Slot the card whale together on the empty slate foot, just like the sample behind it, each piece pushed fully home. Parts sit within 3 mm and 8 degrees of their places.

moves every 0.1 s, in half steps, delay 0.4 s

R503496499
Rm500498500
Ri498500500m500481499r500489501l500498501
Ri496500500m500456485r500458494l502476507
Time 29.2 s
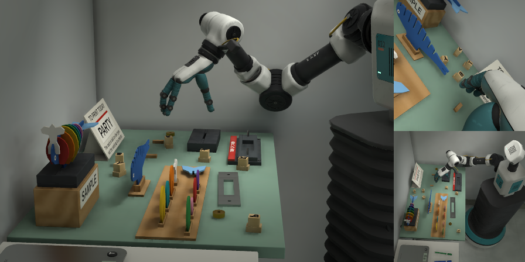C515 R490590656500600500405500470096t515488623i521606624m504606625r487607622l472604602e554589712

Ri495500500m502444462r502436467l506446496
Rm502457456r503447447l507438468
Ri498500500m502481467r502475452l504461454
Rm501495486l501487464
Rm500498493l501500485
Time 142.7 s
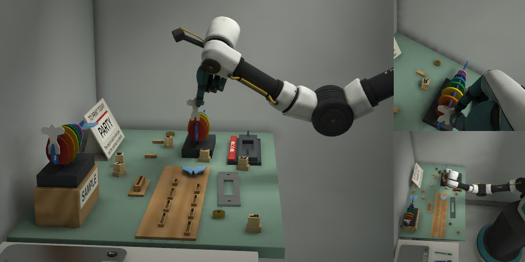C515 R498585659477597508513495599000t515540624i516555625m507545564r490542557l478542552e574582621

hold
R501500496
R500506494
R500512494
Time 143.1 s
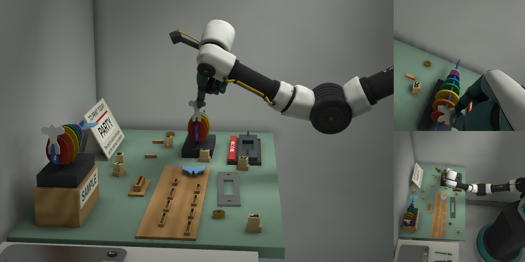C515 R498587662477597511521494598000t515540624i516555625m507545564r490542557l478542552e574581622

R501514496
R503520499t502507498
R504522499
R503522499
R503514499
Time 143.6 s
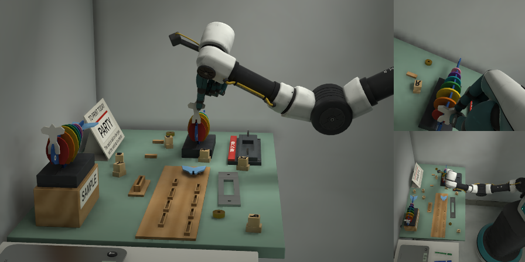C515 R498588661477597511521494598000t515540624i516555625m507545564r490542557l478542552e574582621

R503508499
hold
hold
hold
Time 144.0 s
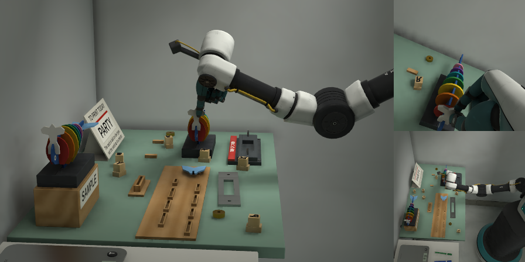C515 R498593661477597511521494598000t516540624i516555625m507545564r490542557l478542552e575584621

hold
hold
hold
hold
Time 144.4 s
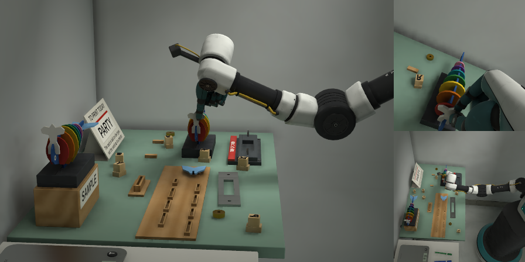C515 R498595661477597511521494598000t516540624i516555625m507545564r490542557l478542552e576585621

Rt501505498i501495498
Rt500501500i500498500
Rt500499500i500501500
Rt500497500i499503500
Rt500495500i499505500
Rt500496500
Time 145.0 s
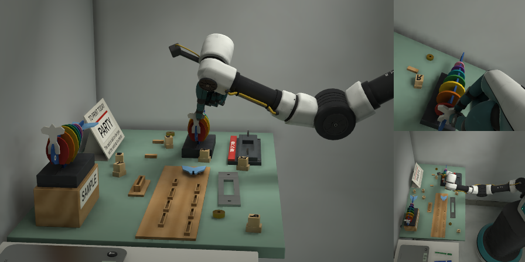C515 R498595661477597511521494598000t516540624i516555625m507545564r490542557l478542552e576585621

Rt500497500i500503500m500499503r500499502l500499502
Rt500498500m500499505l500500503
Rm500498507r500498506l500498505
Rm500500504r500499504l500500503
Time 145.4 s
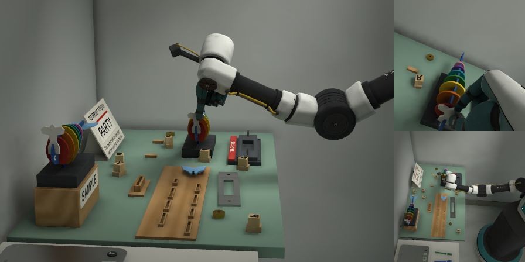C515 R498595661477597511521494598000t515537624i516557625m507545564r490542557l478542552e576585621

R503494499t500499500m500501504
Rm500500502r500500502l500500502
R503492499m500500502r500499503
R503486499m499500502r500500502
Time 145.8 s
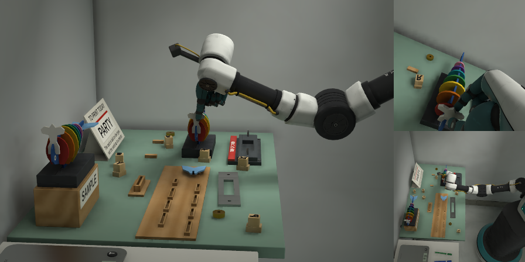C515 R498595661477597511521494598003t515534624i516560625m507543569r490541561l478540556e576585621

R503476499r500500502
R503466499m500500502r500500502l501499502
R503458499501498498500t500493500i499508500
R503458497501492496500t500481500i499520500r500500501l501499501
